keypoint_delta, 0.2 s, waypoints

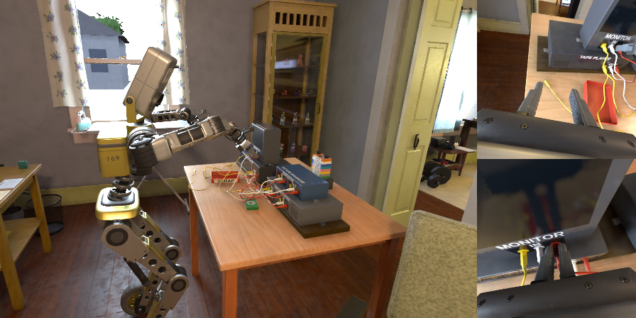R 101 461 1482, 66 73 20, 28 0 -96, 10. L -146 410 1676, 76 64 6, 8 0 -100, 47. Base. Camera 1409, 1 31 95, 100 -2 0

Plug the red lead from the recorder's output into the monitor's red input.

R509501503505498491500498509 L501501501500499499500499499 B500500500
